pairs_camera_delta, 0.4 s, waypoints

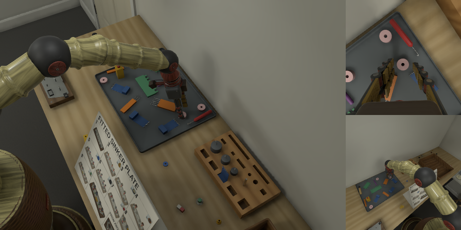R 35 -24 1422, 20 58 79, -5 81 -58, 46. Base. Camera 1196, -1 -58 -81

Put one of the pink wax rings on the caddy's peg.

position x=+1 y=+14 z=+22 | base forward=+0 left=+0 turn_left=+0.0
